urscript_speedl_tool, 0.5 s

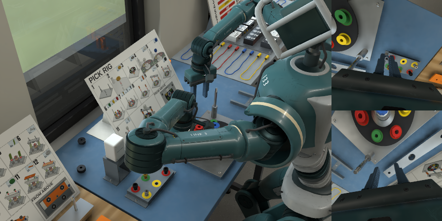R 118 858 1142, 0 100 0, -87 0 -49, 40. L 40 879 864, -1 100 -1, -47 -1 -88, 13. Base. Camera 1780, -1 63 78, 100 1 0

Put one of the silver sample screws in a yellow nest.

speedl(in_tool([-0.216, -0.091, -0.006, 0.01, 0.01, -0.15]), a=5) # right
rq_move(161) # right
speedl(in_tool([0.019, -0.216, -0.024, 0.00, 0.00, -0.24]), a=5) # left
rq_move(255) # left
set_base([0.000, 0.000, 0.000])
